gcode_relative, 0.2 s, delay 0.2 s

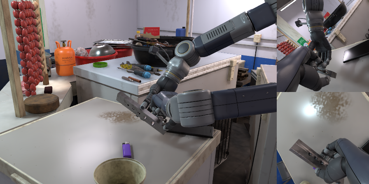R 674 15 97, 53 78 -33, 23 -50 -83, 26, tips 16 27 124, 20 67 125, 3 67 126, -13 67 122, -28 64 109. L 608 71 88, 20 -48 -85, -9 86 -50, 12, tips 15 -28 124, 15 -66 126, 6 -43 74, -10 -40 66, -21 -39 60. Camera 682 740 402, 0 -95 -32, -100 0 0

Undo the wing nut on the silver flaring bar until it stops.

T1 G91 G1 X0.0 Y0.0 Z0.0 A0.0 B0.0 C0.0 S10.8
T2 G91 G1 X-0.2 Y-0.3 Z-0.2 A-0.1 B0.3 C0.7 S6.9
T2 M100 (thumb) 0.0 -3.5 0.6
T2 M100 (index) 0.1 5.8 0.0
